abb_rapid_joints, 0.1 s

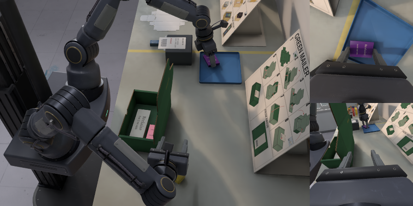R joints 1 38 -29 77 59 99 -126, 516 -193 146, -1 94 -34, 100 1 0, 58. L joints -7 36 -27 82 -8 49 17, 565 349 20, 19 9 -98, 46 -89 1, 69. Torso joints 395. Base. Camera 656 -811 1039, -19 64 -74, 97 22 -6
T_ROB_R: MoveAbsJ [1.0,37.6,-28.9,77.3,59.4,99.1,-126.1], vmax, fine, tool0;
T_ROB_R: g_MoveTo 58.4;
T_ROB_L: MoveAbsJ [-7.4,35.6,-26.9,81.8,-8.2,48.9,17.4], vmax, fine, tool0;
T_ROB_L: g_MoveTo 68.8;
Set_torso [395.4];
Set_base [0.0,0.0,0.0];

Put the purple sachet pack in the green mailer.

T_ROB_R: MoveAbsJ [1.0,37.5,-28.9,77.4,59.4,99.1,-126.1], vmax, fine, tool0;
T_ROB_L: MoveAbsJ [-8.4,34.1,-27.2,80.5,-8.6,52.0,17.6], vmax, fine, tool0;
T_ROB_L: g_MoveTo 65.5;
Set_base [0.1,0.0,0.0];
